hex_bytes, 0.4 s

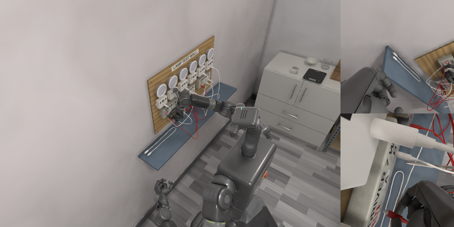R -63 1084 1123, -76 61 -21, 46 74 49, 0, tips 16 36 107, 19 55 109, 7 45 63, -10 44 56, -22 42 50. L -67 1140 689, 58 6 82, 78 -33 -53, 9, tips 17 -30 106, 17 -64 108, 6 -43 74, -10 -40 66, -21 -38 59. Base. Camera 2149, -3 68 73, 100 5 0

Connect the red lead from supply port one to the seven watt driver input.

85B80181C800800800FF8800800800800800800800800800800800800800800800800800800800800800E90800800800800800800800800800800800800800800800800800800
